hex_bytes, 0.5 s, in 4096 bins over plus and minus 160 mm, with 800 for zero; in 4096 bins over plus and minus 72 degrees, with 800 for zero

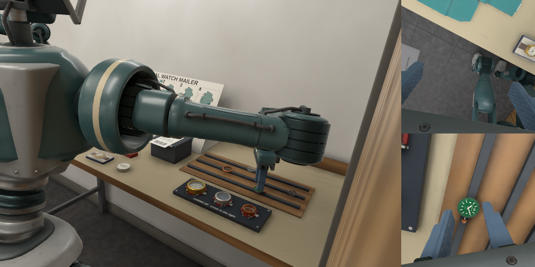R 213 441 734, 0 100 0, 7 0 100, 37. L -519 262 946, 0 100 0, 95 0 -32, 110. Base. Camera 486, 2 37 93, 100 -7 0

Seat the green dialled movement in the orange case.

7F080888A8008017F5AA8800800800800800800000800800800
